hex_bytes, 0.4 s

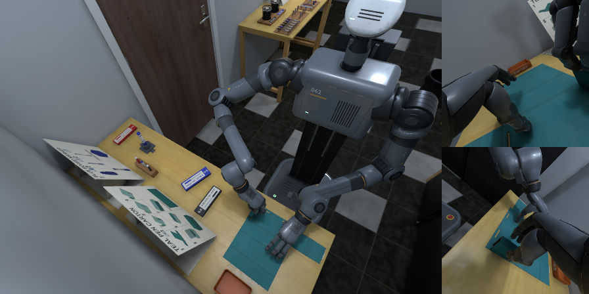R 49 944 348, -5 100 -6, 80 0 -60, 29, tips 17 24 124, 26 69 125, 6 70 125, -13 40 67. L 129 983 215, -39 91 -16, 55 37 75, 96, tips 17 9 122, 29 -106 123, 6 -107 125, -18 -107 121. Base. Camera 1021, -8 81 58, 99 10 0

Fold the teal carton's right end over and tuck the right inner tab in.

7F57FA768800800800B45800800800800800800800800800800800800800800800800800800000800800800800800800800800800800800800800800800
